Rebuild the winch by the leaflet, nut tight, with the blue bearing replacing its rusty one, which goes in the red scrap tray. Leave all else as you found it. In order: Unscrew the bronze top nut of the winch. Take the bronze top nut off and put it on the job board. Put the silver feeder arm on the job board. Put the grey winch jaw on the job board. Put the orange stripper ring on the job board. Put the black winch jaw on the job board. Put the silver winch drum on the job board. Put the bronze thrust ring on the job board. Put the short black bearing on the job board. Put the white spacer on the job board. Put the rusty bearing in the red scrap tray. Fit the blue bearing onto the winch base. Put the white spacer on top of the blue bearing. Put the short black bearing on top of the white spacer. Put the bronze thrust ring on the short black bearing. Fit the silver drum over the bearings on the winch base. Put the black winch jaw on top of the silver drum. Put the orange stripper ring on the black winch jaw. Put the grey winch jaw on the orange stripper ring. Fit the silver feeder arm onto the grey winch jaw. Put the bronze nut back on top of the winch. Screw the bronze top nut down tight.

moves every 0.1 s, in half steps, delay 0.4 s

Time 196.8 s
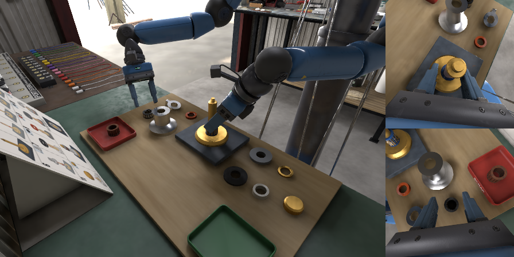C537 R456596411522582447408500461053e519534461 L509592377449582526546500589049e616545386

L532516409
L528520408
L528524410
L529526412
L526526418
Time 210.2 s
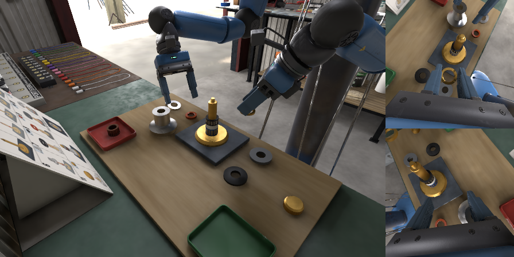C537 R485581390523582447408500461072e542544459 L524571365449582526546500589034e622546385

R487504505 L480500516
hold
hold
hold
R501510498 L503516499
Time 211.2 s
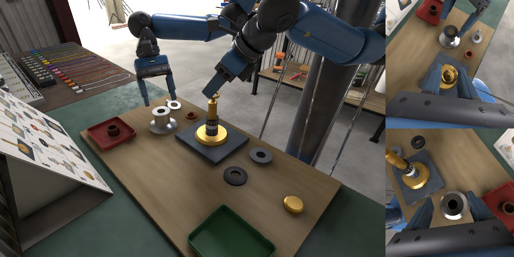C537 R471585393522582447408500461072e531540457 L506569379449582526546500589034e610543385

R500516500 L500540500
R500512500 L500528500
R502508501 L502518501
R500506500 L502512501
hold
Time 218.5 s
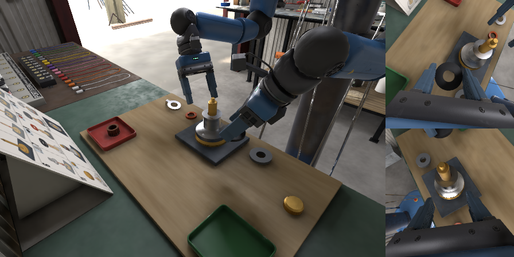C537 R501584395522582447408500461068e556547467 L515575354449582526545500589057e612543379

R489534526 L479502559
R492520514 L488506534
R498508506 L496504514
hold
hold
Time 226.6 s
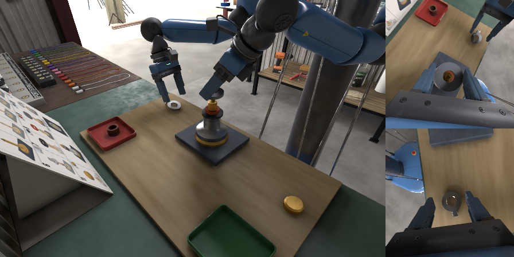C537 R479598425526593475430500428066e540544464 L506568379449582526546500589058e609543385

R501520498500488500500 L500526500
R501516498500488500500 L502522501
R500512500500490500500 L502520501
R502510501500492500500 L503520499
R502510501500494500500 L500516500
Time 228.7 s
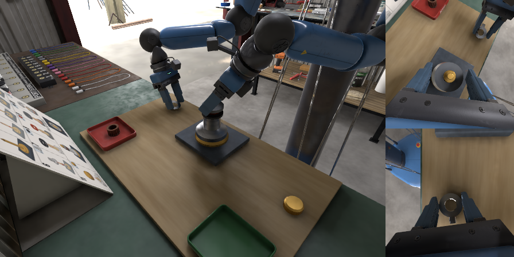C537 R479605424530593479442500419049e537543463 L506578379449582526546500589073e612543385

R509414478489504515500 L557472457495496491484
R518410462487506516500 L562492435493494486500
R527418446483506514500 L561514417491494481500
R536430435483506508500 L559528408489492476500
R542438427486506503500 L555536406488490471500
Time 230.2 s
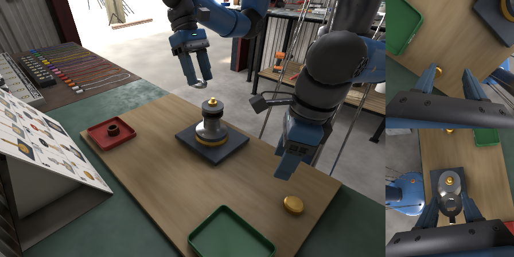C537 R503565386529586458429491430049e544544456 L543590329491600503529500596057e612542374

hold
L499498502500500500500
L500500500
hold
hold
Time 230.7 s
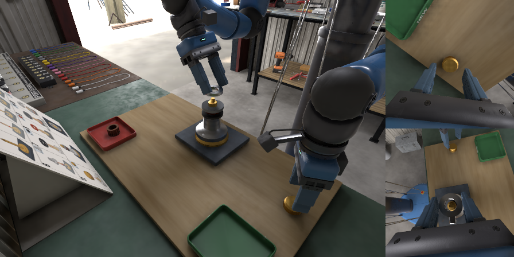C537 R510565375539582458427500432049e543542452 L549598319500600500526500596057e611540370

R500498500 L498500499
hold
hold
hold
R499514502500496500500 L502514501
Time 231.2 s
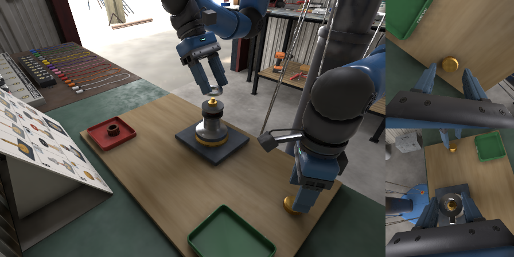C537 R510565375539582458427500432049e543542452 L549598319500600500526500596057e611540370

R501530503500494500500 L502526501
R501534503500494500500 L501530503
R499532502 L499526502
R499524502 L500522500
R500518500 L500516500
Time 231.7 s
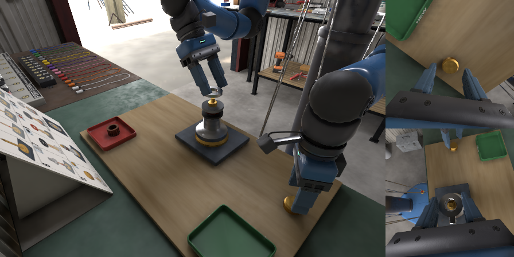C537 R510567376540582459428500431049e543542452 L549601319500600500526500596057e610540370

R500512500 L500510500500500500500
R500508500 L500508500
R500504500
hold
R500502500500500500514 L500500500500500500473
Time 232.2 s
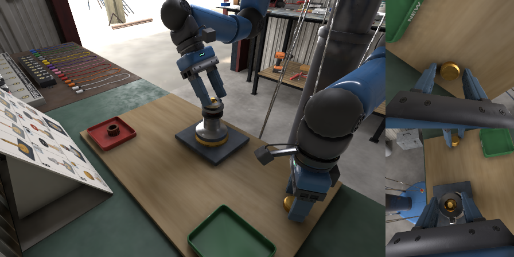C537 R510574376541582460429500429049e544543453 L548607319500600500526500596057e610540370

hold
hold
hold
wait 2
R499498502500500500503 L500496500
R495492507 L500478500
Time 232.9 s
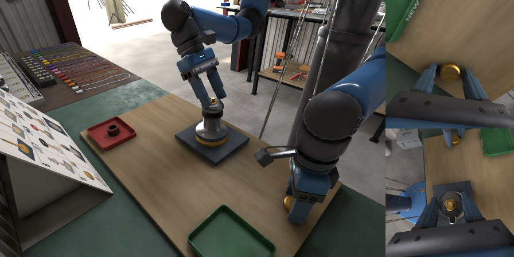C537 R510575376541582460429500429049e544543453 L549608319500600500526500596056e610540370

R488486512 L498456504
R483478519 L492430514
R476474525 L485414526
R469472532500504500500 L472414540
R463474536500508500500 L461424555501502498500
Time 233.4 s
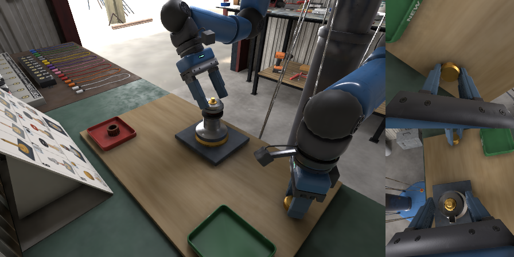C537 R509574377541582460429500429066e543543453 L548605319500600500526500596039e610540370

R459484541500512500500 L454436567
R454494546500516500500 L449446574500502500500
R455502550500518500500 L447454578
R455506550500520500500 L445460579502502501500
R456510548500520500500 L444466581
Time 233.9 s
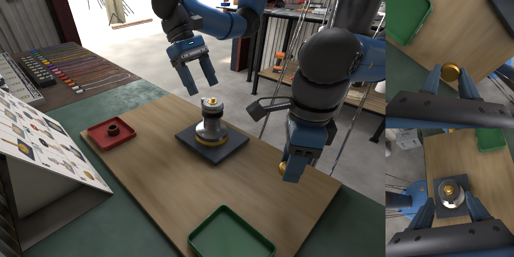C537 R501568385539582458426500432066e540542455 L541584330500600500527500596039e606540373

R454512548500520500500 L445472583
R454514548502520501500 L445478583500502500500
R456516548502520501500 L443482582
R460516544500516500500 L443486582
R464516539500512500500 L447490579
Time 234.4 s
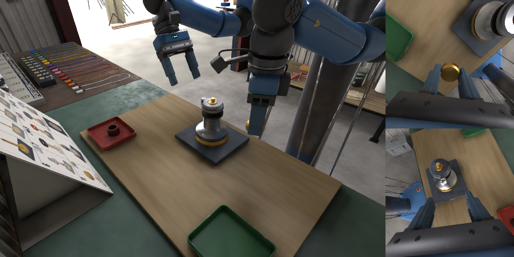C537 R490568397532582452416500445066e539543460 L528573349500600500528500596039e599538378

R472512529499508502500 L457496564
R483508519 L470500544
R494504508502502501500 L484500522
hold
hold
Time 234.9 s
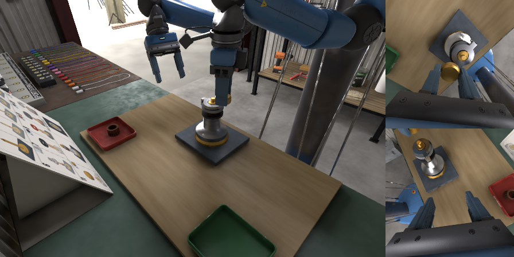C537 R477573410523582447408500460066e538543464 L511569374500600500529500596039e587532386

hold
hold
hold
R499500502 L501498503
L501496503
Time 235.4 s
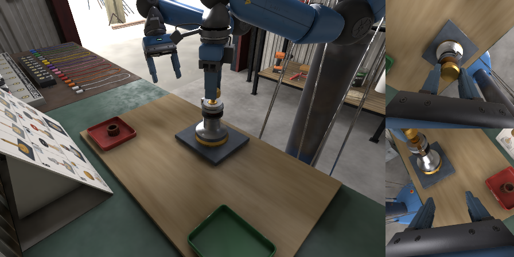C537 R475574412522582447408500461066e537543464 L508570378500600500529500596039e585531387

hold
L500498500
hold
hold
L500506500
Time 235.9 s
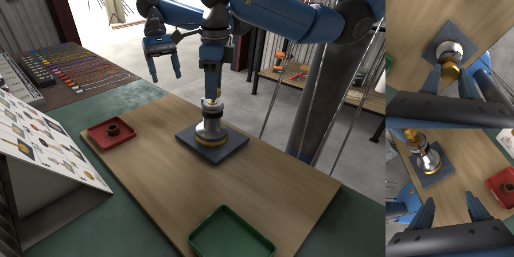C537 R475574412522582447408500461066e537543464 L509569378500600500529500596039e585531387

L501514498
L501516498
L501510498500510500500
L502504501500550500500
L500500500502594501500
L500500500500614500500
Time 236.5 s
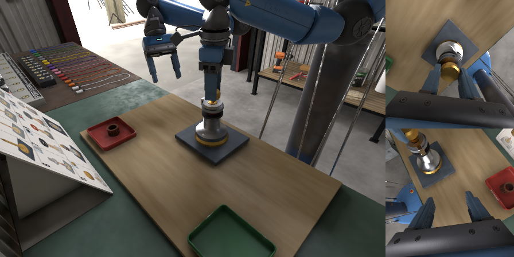C537 R475574412522582447408500461066e537543464 L508571378500600500529500596039e586531387

L502500501500618500500
L502500501500618500500
L502500501500618500500
L502500501500618500500
L502500501500618500500
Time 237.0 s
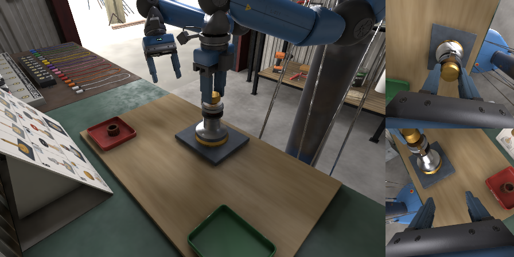C537 R475574412522582447408500461066e537543464 L508573378500600500584500554039e586531387

L502500501500618500500
L502500501500618500500
L502500501500620500500
L502500501500620500500
L502500501500618500500
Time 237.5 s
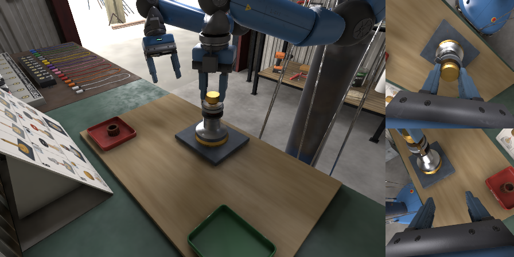C537 R475574412522582447408500461066e537543464 L508573378500600500591500458039e586531387

L502500501500618500500
L502500501500618500500
L502500501500618500500
L502500501500618500500
L502500501500618500500
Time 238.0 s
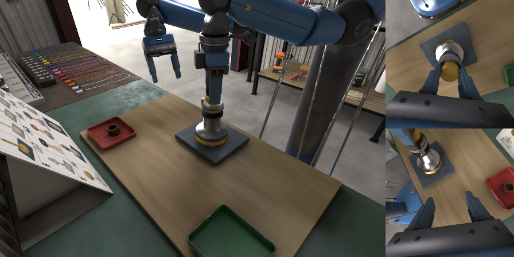C537 R475574412522582447408500461066e537543464 L508573378500600500490500401039e586531387

L502500501500618500500
L502500501500618500500
L502500501500618500500
L502500501500620500500
L500500500500620500500
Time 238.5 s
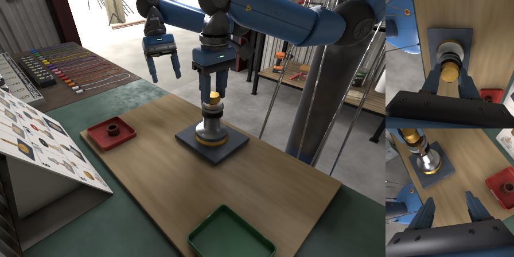C537 R475574412522582447408500461066e537543464 L508573378500600500406500466039e586531387

L500500500500610500514
L500500500500568500509
L500500500500524500500
hold
hold
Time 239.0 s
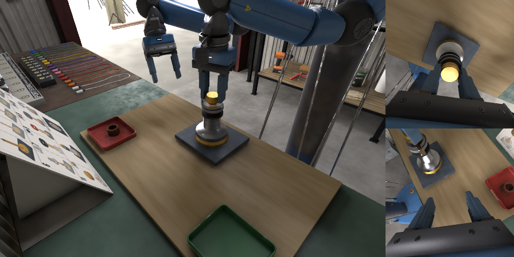C537 R475574412522582447408500461066e537543464 L508573378500600500428500569039e586531387

hold
L502498501500492500500
L502498501500450500500
L500500500500406500500
L500500500500386500500
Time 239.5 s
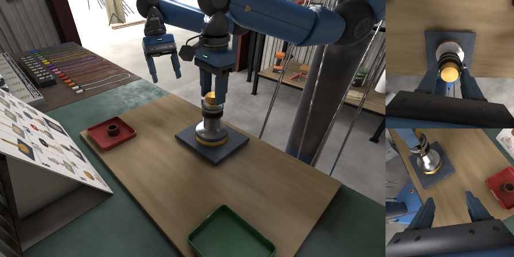C537 R475574412522582447408500461066e537543464 L508573378500600500443500582048e586531387

L500500500500382500500
L500500500500382500500
L500500500500382500500
L500498500498382499500
L502498501500382500500
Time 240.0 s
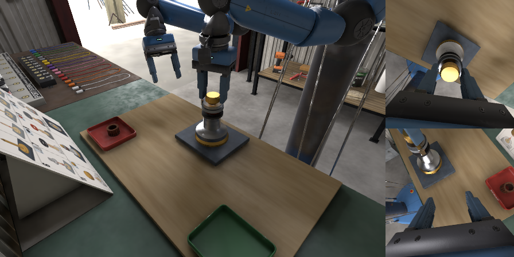C537 R475574412522582447408500461066e537543464 L509573378500600500404500527048e586531387

L502500501500382500500
L500500500500382500500
L500498500500382500500
L500500500500382500500
L500500500500380500500
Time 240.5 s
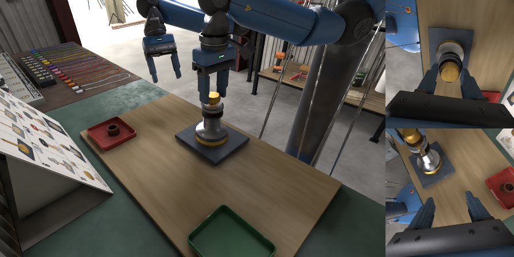C537 R475574412522582447408500461066e537543464 L508573378500600500426500433048e586531387

L500498500500382500500
L500498500500382500500
L500500500502382501500
L502500501502382501500
L502500501500382500500
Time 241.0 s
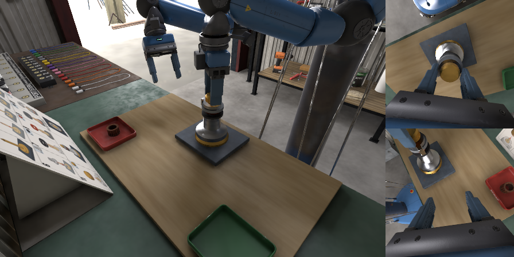C537 R475574412522582447408500461066e537543464 L508573378500600500529500404048e586531387

L500500500500382500500
L500500500500382500500
L500498500500382500500
L500498500500382500500
L500500500500382500500
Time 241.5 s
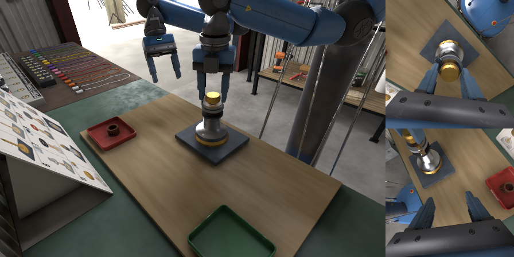C537 R475574412522582447408500461066e537543464 L509573378500600500600500495048e586531387

L502500501500390500480
L502500501500432500500
L500500500500476500500
hold
L500500500500508500500
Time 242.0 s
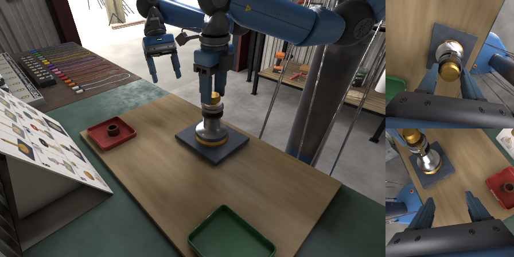C537 R475574412522582447408500461066e537543464 L508573378500600500557500582048e586531387

L500500500500550500500
L500500500500596500500
L500500500500616500500
L500500500500618500500
L502500501500618500500
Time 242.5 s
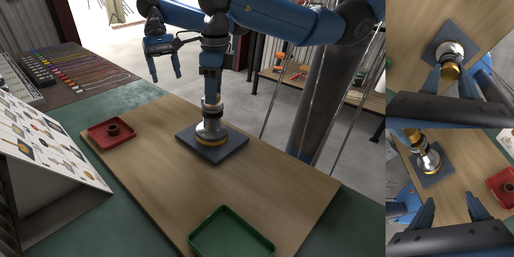C537 R475574412522582447408500461066e537543464 L508573378500600500531500595039e586531387

L502500501500618500500
L502500501500618500500
L502500501500618500500
L502500501500618500500
L502500501500620500500
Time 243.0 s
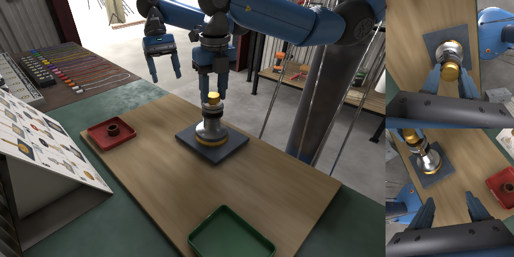C537 R475574412522582447408500461066e537543464 L508573378500600500599500512039e586531387

L502500501500620500500
L502500501500618500500
L502500501500618500500
L502498501500618500500
L502498501500618500500
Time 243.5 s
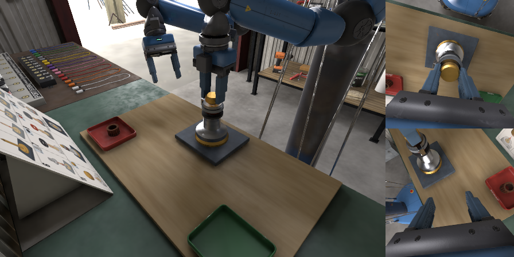C537 R475574412522582447408500461066e537543464 L508573378500600500554500416039e586531387

L502498501500618500500
L502498501500618500500
L502498501500618500500
L502498501500618500500
L502498501500618500500
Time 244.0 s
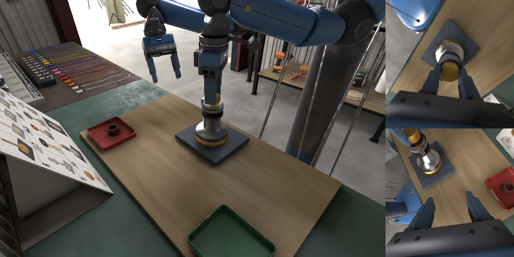C537 R475574412522582447408500461066e537543464 L508573378500600500457500410039e586531387

L502498501500618500500
L500498500500620500500
L500498500500620500500
L500498500500610500500
L500498500500568500500
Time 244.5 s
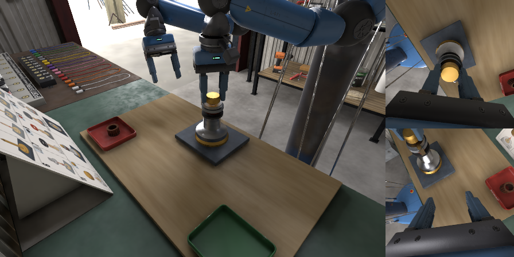C537 R475574412522582447408500461066e537543464 L508573378500600500400500499039e586531387

L500498500500524500500
hold
hold
L500498500500500500514
L500498500500500500509
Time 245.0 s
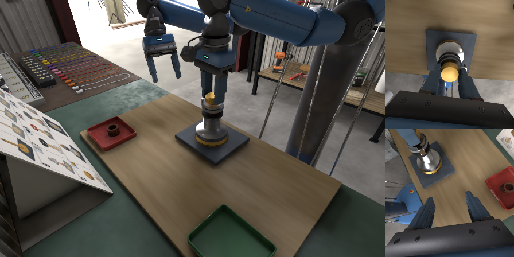C537 R475574412522582447408500461066e537543464 L508573378500600500443500582039e586531387

hold
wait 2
L502500501
L502500501500492500500
L502500501500450500500
L500500500500406500500
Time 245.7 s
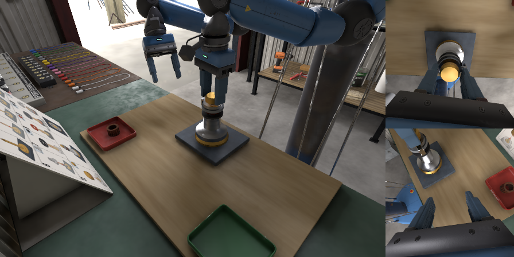C537 R475574412522582447408500461066e537543464 L508573378500600500444500583048e586531387

L500500500500386500500
L500500500500382500500
L502500501500380500500
L502500501500382500500
L500498500500382500500
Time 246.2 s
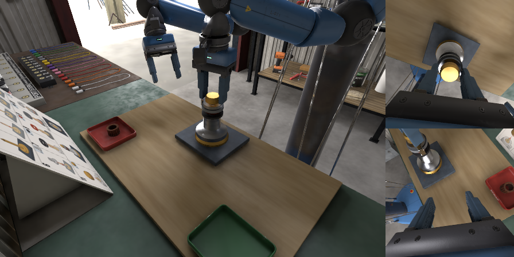C537 R475574412522582447408500461066e537543464 L508573378500600500407500537048e586531387

L500498500500382500500
L500500500500382500500
L500500500500382500500
L500500500500382500500
L500498500500382500500
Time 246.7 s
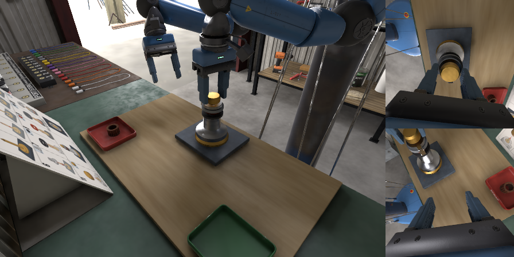C537 R475574412522582447408500461066e537543464 L508573378500600500419500441048e586531387

L502498501500382500500
L502500501500382500500
L500500500502382501500
L500500500502382501500
L500500500500382500500
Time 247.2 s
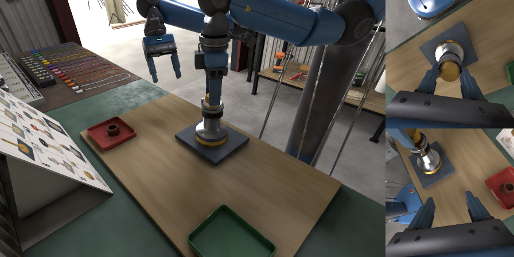C537 R475574412522582447408500461066e537543464 L508573378500600500518500402048e586531387

L500500500500382500500
L500498500500382500500
L502498501500382500500
L500500500500382500500
L500500500500382500500
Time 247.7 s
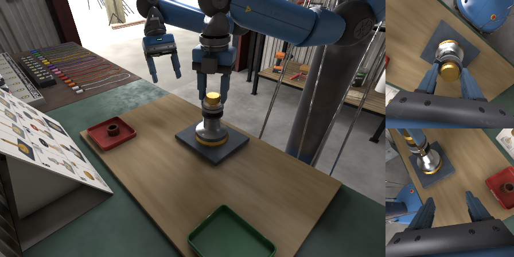C537 R475574412522582447408500461066e537543464 L508573378500600500596500473048e586531387

L500498500500382500500
L500498500500390500480
L500500500500432500500
L502500501500476500500
hold
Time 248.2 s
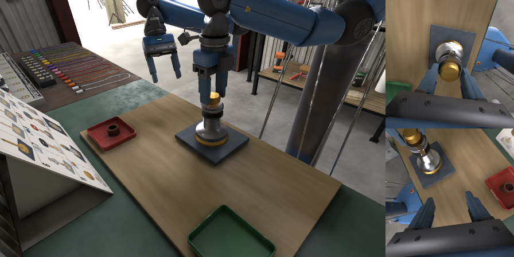C537 R475574412522582447408500461066e537543464 L508573378500600500557500582048e586531387

hold
hold
L500500500500508500500
L500500500500550500500
L500500500500596500500
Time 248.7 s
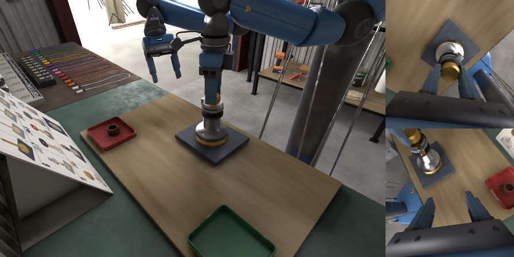C537 R475574412522582447408500461066e537543464 L508573378500600500529500596039e586531387

L500500500500614500500
L500500500500618500500
L502500501500618500500
L502500501500618500500
L502500501500618500500
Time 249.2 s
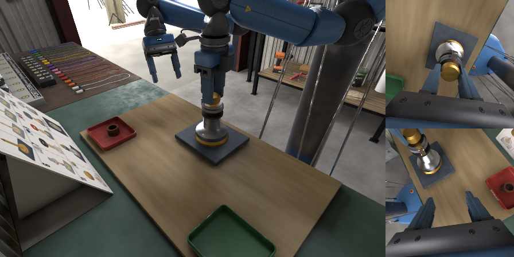C537 R475574412522582447408500461066e537543464 L508573378500600500578500563039e586531387

L502500501500618500500
L502500501500618500500
L502500501500618500500
L502500501500618500500
L502500501500618500500
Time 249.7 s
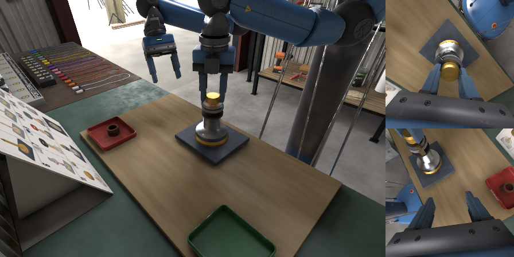C537 R475574412522582447408500461066e537543464 L508573378500600500595500468039e586531387

L502500501500620500500
L502500501500620500500
L502500501500618500500
L502500501500618500500
L502500501500618500500
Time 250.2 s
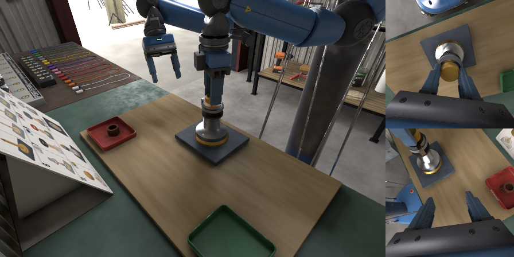C537 R475574412522582447408500461066e537543464 L508573378500600500501500400039e586531387

L502500501500618500500
L502500501500618500500
L502500501500618500500
L502500501500618500500
L500500500500618500500
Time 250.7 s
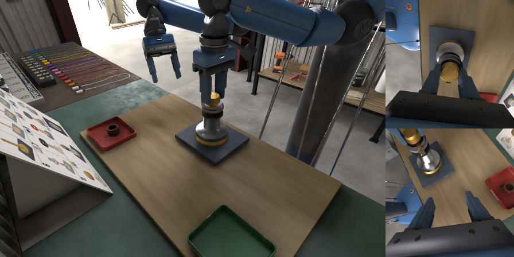C537 R475574412522582447408500461066e537543464 L508574378500600500416500446039e586531387

L500500500500618500500
L500500500500610500514
L500500500500568500510
L500498500500524500500
hold
